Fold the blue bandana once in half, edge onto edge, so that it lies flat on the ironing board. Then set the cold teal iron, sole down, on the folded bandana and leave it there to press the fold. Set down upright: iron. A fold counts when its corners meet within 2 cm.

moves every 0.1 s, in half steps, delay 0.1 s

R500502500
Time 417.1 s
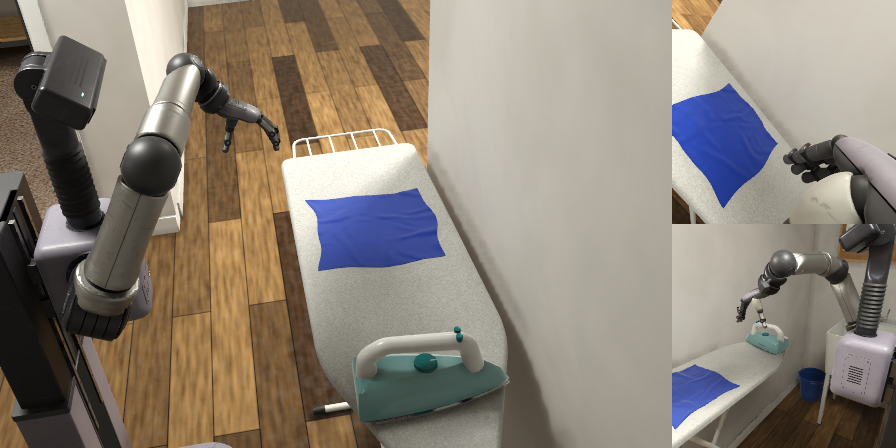C536 R445673562500600500599500516081t513490603i518589604m503590605r489590602e420635482

R511512501
R529526501
R553544502
R573560501
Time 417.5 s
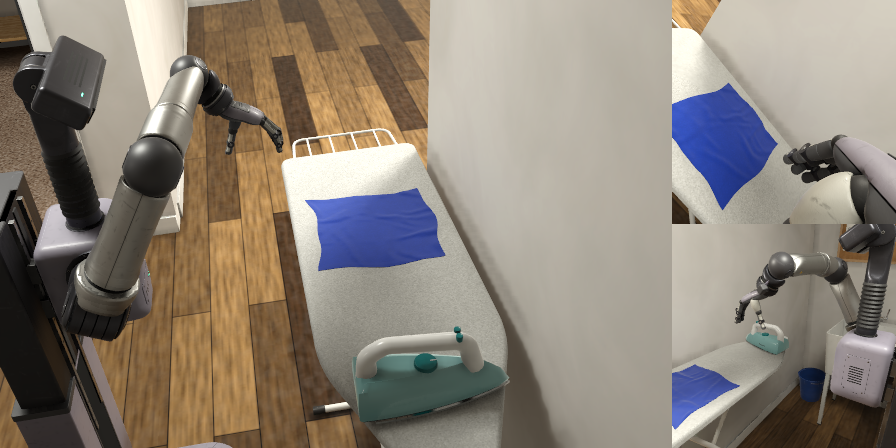C536 R448675562500600500599500516081t513490603i518589604m503590605r489590602e421635482

R590574502
R602586501
R608596502
R608602502501500498500
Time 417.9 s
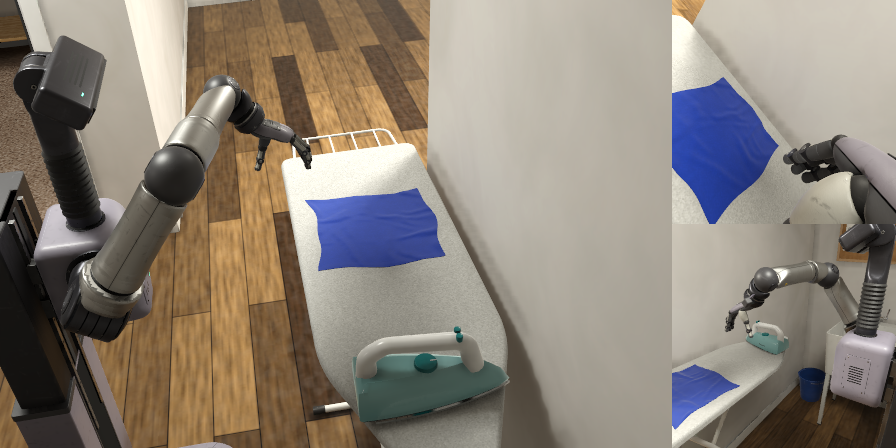C536 R462687562500600500599500516081t513490603i518589604m503590605r489590602e428640482

R606606501
R604608502
R602612501
R599614502
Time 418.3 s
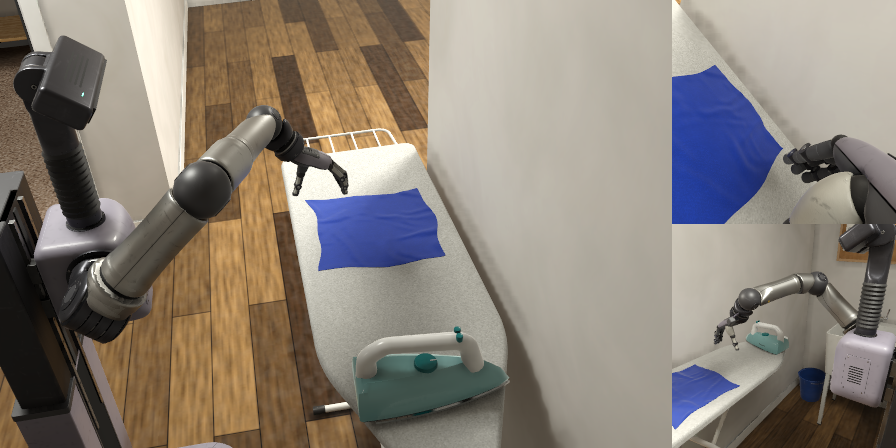C536 R480704562500600500599500516081t513490603i518589604m503590605r489590602e437649485

R598614501
R595612502
R590604502
R581594502
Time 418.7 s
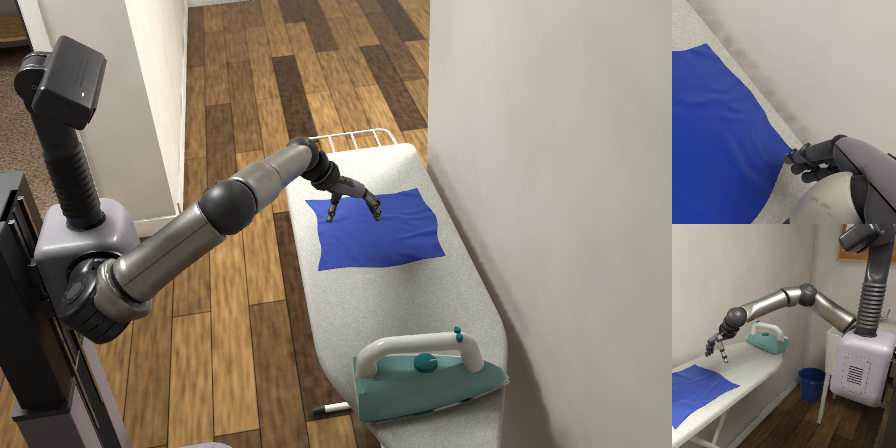C536 R496723563500600500599500516081t513490603i518589604m503590605r489590602e445660489

R566578501
R554564500
R536544500
R520526501499500497500
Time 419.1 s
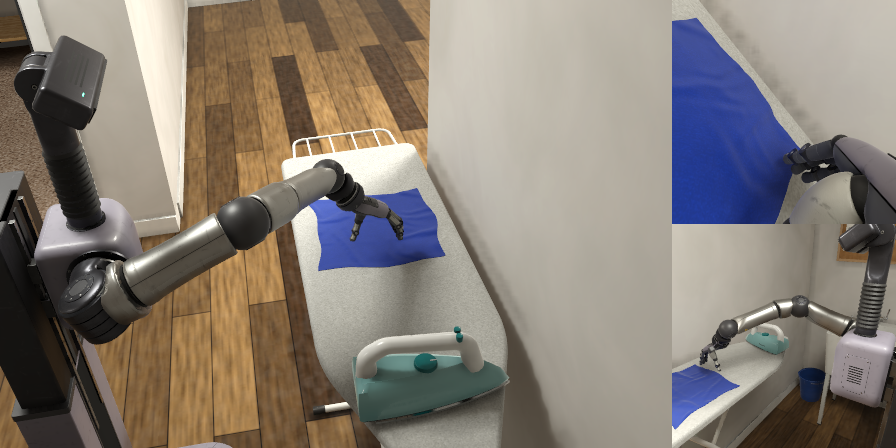C536 R507735563500600500599500516081t513490603i518589604m503590605r489590602e449672493

R506510501
hold
hold
R500502500
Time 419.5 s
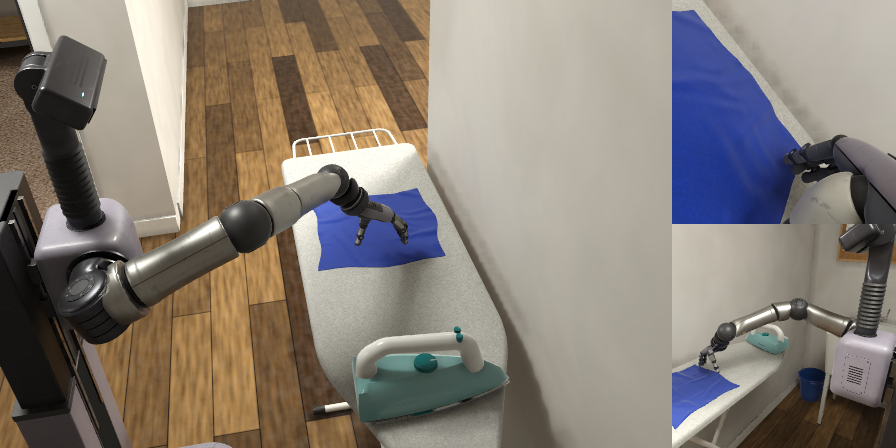C536 R509737563501600500599499516081t513490603i518589604m503590605r489590602e449675495

R500506500
R500510500
R498514499
R498516499
R498518499
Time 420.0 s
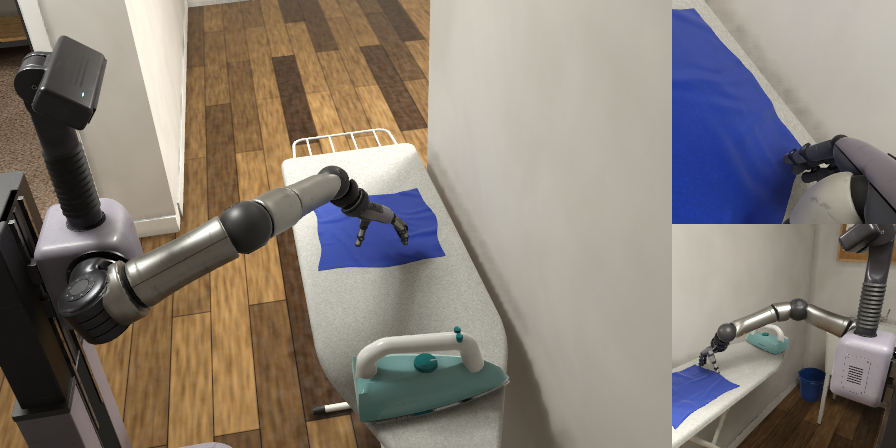C536 R509738563501600500599499516081t513490603i518589604m503590605r489590602e450675495

R500518500
R499518502
R500516500
R498516499
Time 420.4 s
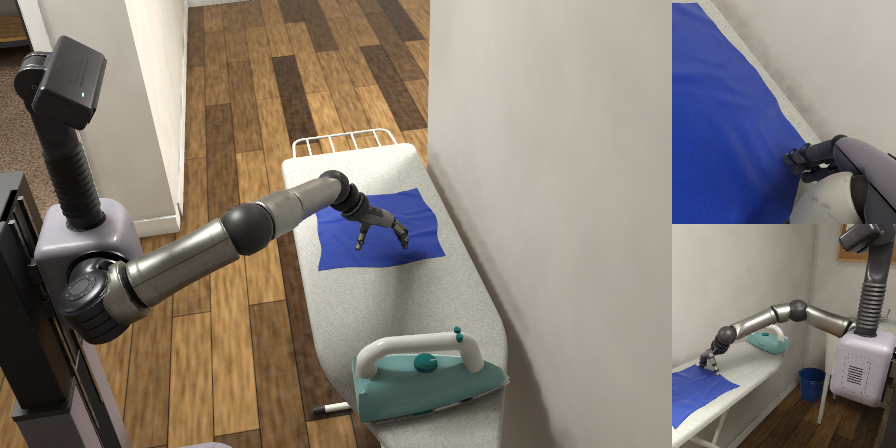C536 R509741563501600500599499516081t513490603i518589604m503590605r489590602e450677495

R498516499
R497516501
R499516502
R499516502
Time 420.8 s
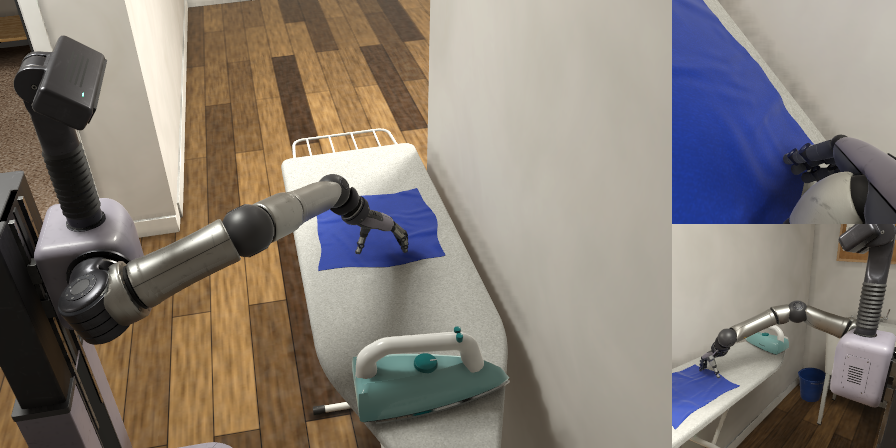C536 R509743563501600500599499516081t513490603i518589604m503590605r489590602e450678495

R500518500
R500518500
R500516500
R498516499
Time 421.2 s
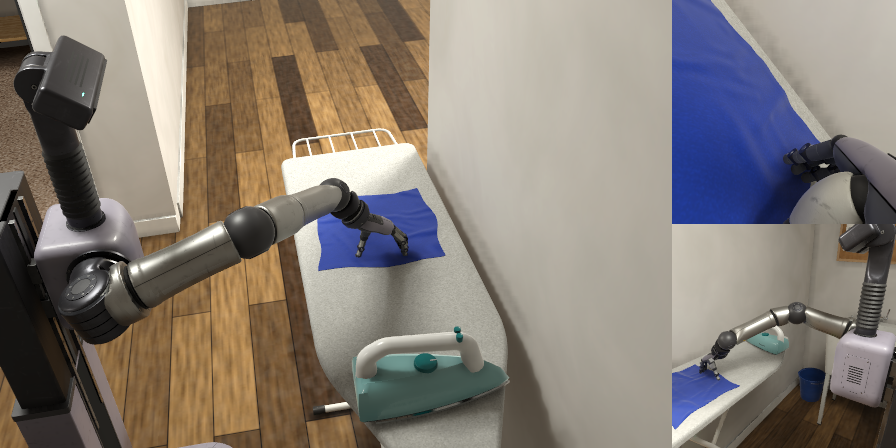C536 R509746563501600500599499516081t513490603i518589604m503590605r489590602e450679496

R498516499
R498520499
R500502500
hold
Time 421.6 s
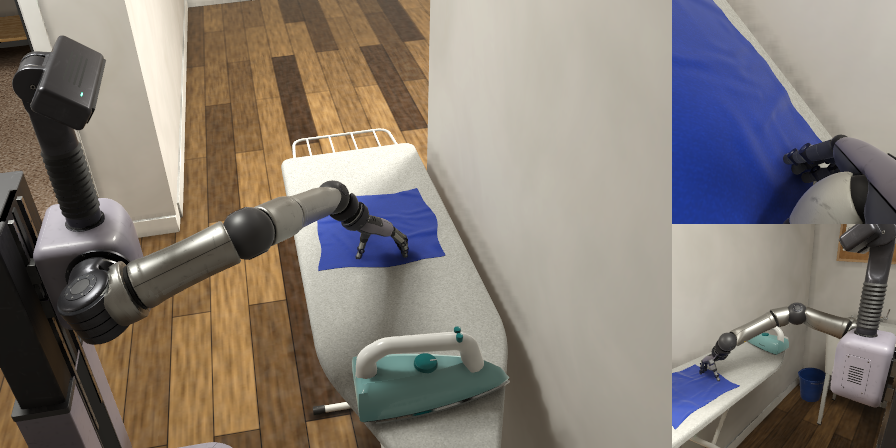C536 R509747563502600500599498516081t512489603i518589604m503590605r489590602e450679496

hold
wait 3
R498504499
R499508497
R500510491m500500501
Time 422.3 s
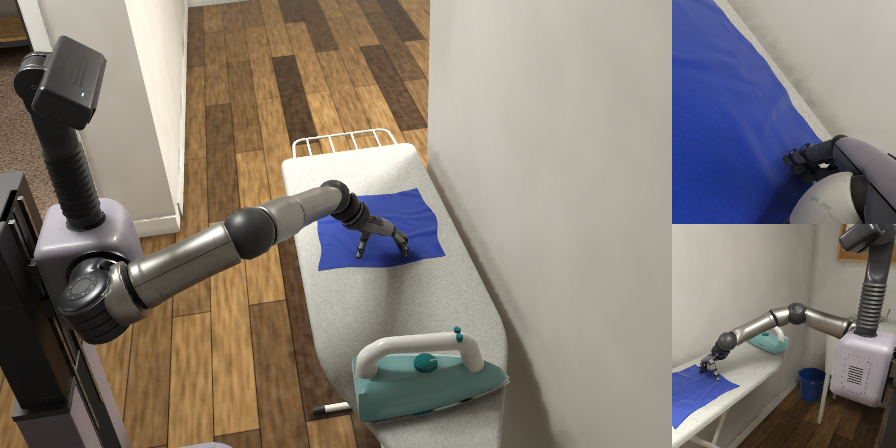C536 R509747563501600500599499516081t513489603i518589604m503590605r489590602e450679496

R502510483
R502508474
R504508464m498499501
R504508455m498498501
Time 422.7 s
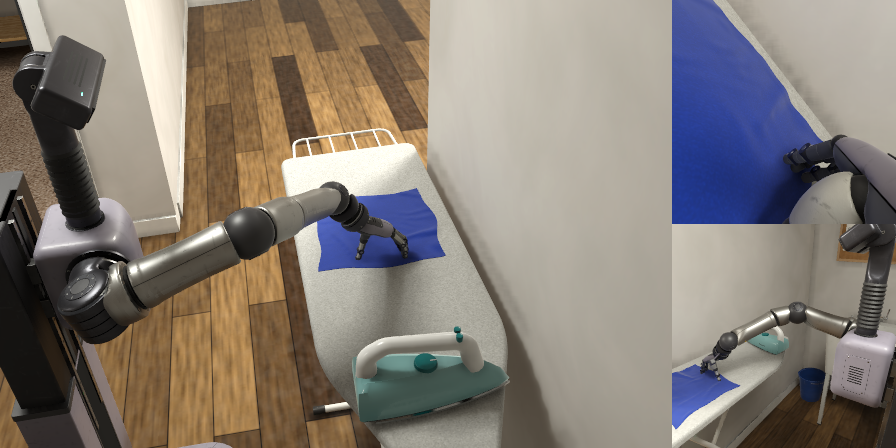C536 R509747561502600500599498516081t514490603i518589604m505591605r489590602e451678494

R503510453
R503510453m497497500
R503510457t498499500
R503510468m497497500
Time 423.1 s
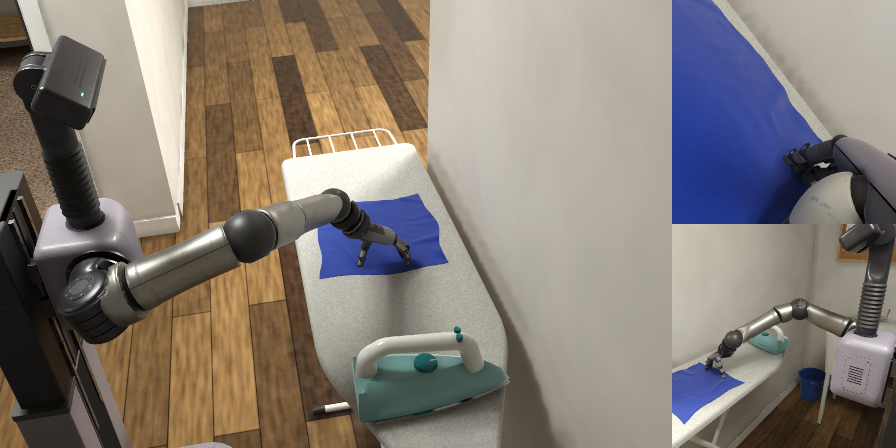C536 R510747555502600500599498517081t514490603i518589604m505591605r489590602e452676488

hold
R501508489t497500500
hold
hold
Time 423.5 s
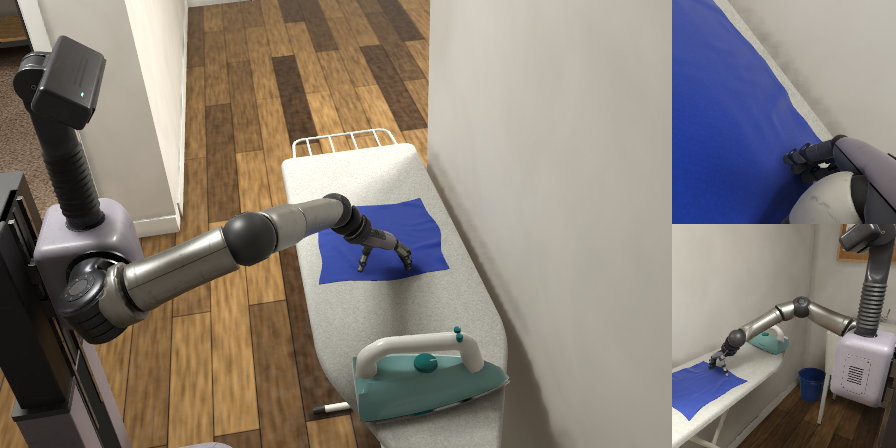C536 R510747551502600500599498517081t513489603i518589604m504590605r489590602e452675485

R500508496
R501508494m498497501
R499510488
R502510479t499501500
R502510463
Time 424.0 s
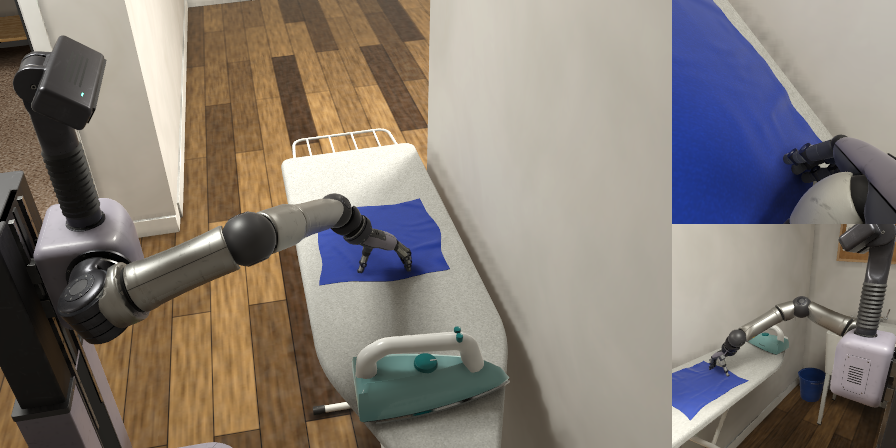C536 R510747551502600500599498517081t512489603i518589604m503590605r489590602e452674485

R503510448
R505510431
R506510420
R508510411
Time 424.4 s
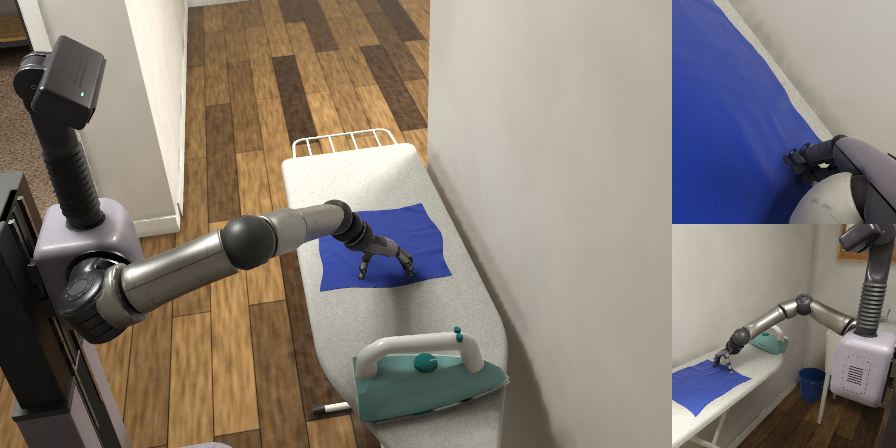C536 R511747544502600500599498517081t513489603i518589604m503590605r489590602e453672479

R508510408m498497502
R508510403
R508510403
R506510407t499501500
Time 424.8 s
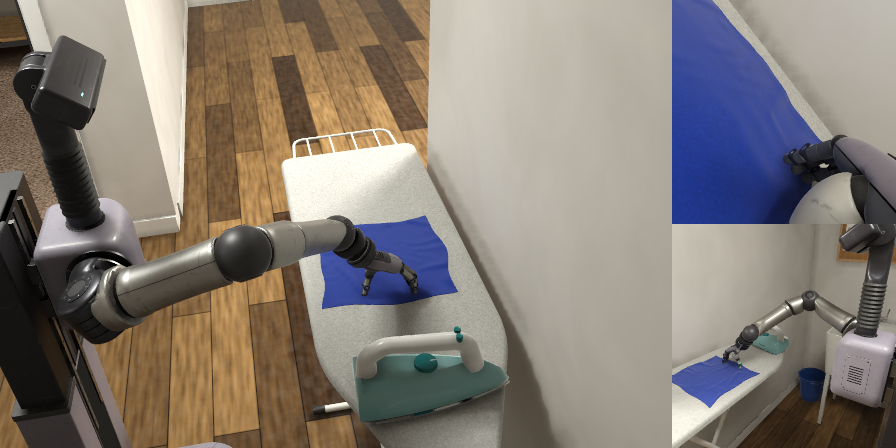C536 R512747530502600500599498517081t513489603i518589604m503590606r489590602e452669468

R506510411
R505510422t499502500
R506510434m498496500
R503510448t499502500
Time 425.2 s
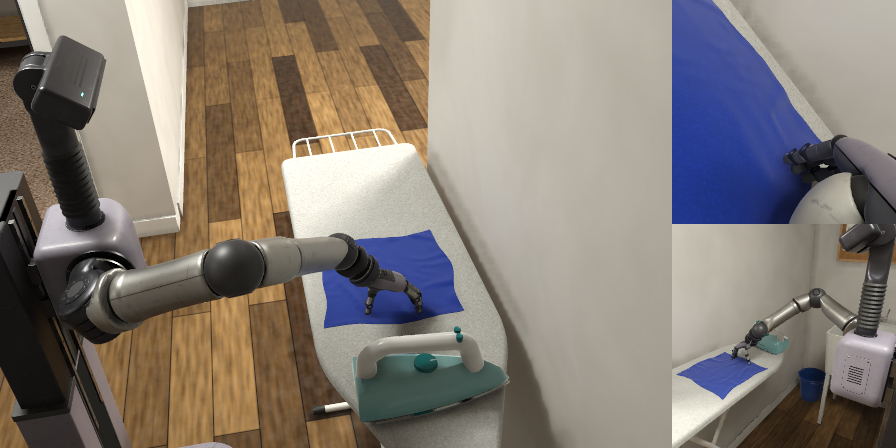C536 R513747516503600500599497517081t512490603i518589604m503590606r489590602e450668458

R502510461
R502510474t499502501
Rt499502501m499497501
R500504491t500503501
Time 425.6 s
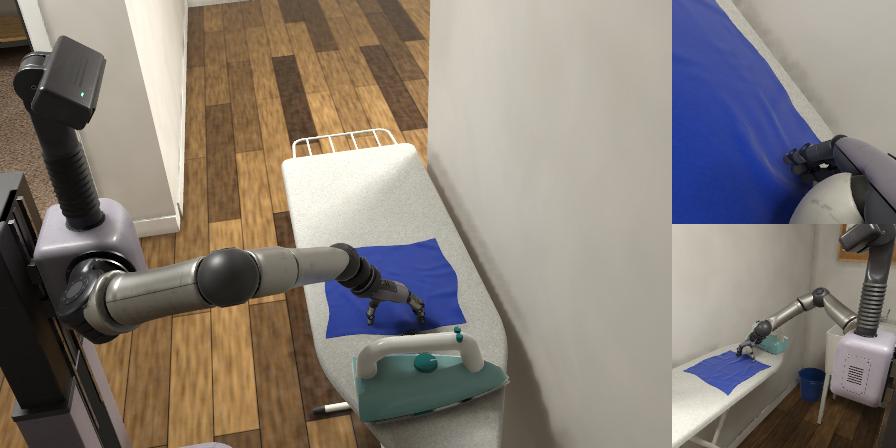C536 R513747510502600500599498517081t513492603i518589604m503589605r489590602e449668453

R501498494t499503500
R503486495
R505472498t499501499
R510458503t500496500m500501500
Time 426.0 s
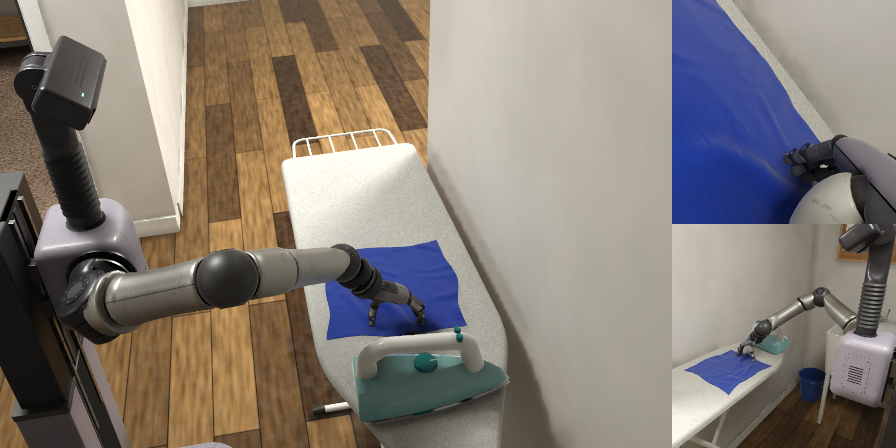C536 R514746508501600500599499516081t513495604i518589604m502587606r489590602e448667452

R513456504m501502499
R512468504t500496500m501503499
hold
hold
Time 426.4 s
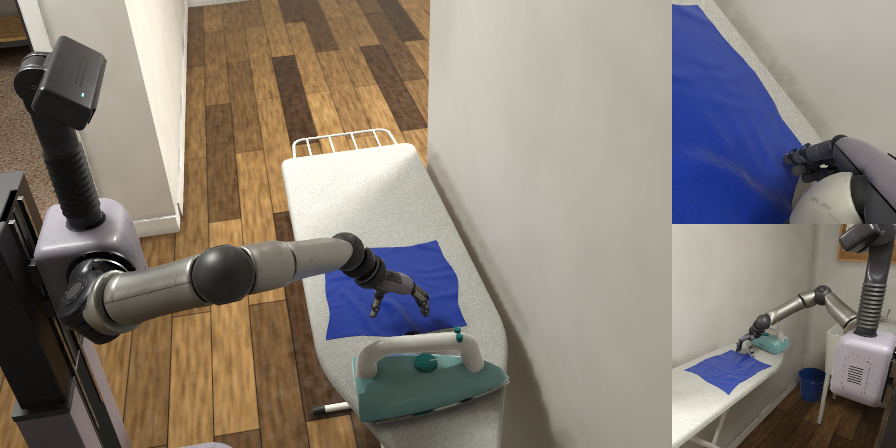C536 R516739509501600500599499516081t513490604i518589604m503589605r489590602e447665452

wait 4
R499502502
hold
hold
Rm500499500
Ri498500500m500487500r500493501
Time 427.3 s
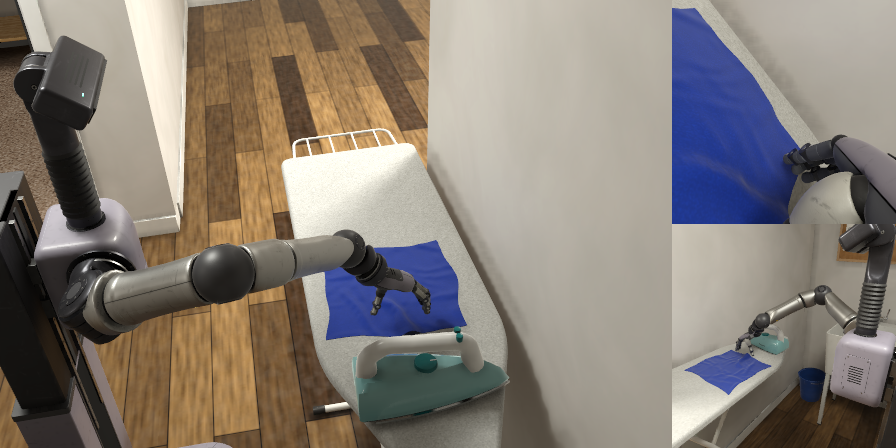C536 R516739509501600500599499516081t512490603i518589604m503590605r489590602e447665452

Ri497500500m501460488r500468497
Ri496500500m501453471r501447476
Rm502463460r502454458
Ri498500500m501483468r502475461
